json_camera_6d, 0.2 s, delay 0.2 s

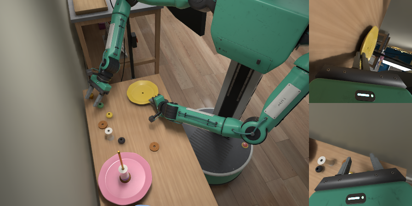R -321 -12 1186, -51 82 25, -71 -57 42, 60. L -16 -9 1299, -49 -24 84, -30 -86 -42, 5. Base. Camera 1051, 1 -61 -79
{"right": {"position": [-0.321, -0.012, 1.186], "rotation": [-0.485, -0.037, -0.874, -0.709, -0.567, 0.418], "gripper": 0.060}, "left": {"position": [-0.016, -0.009, 1.299], "rotation": [-0.817, 0.457, -0.352, -0.298, -0.857, -0.421], "gripper": 0.005}, "base": [0.000, 0.000, 0.000]}

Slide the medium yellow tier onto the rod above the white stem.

{"right": {"position": [-0.320, -0.012, 1.185], "rotation": [-0.485, -0.037, -0.874, -0.709, -0.568, 0.418], "gripper": 0.060}, "left": {"position": [-0.017, -0.025, 1.268], "rotation": [-0.806, 0.470, -0.359, -0.303, -0.850, -0.431], "gripper": 0.000}, "base": [0.000, 0.000, 0.000]}
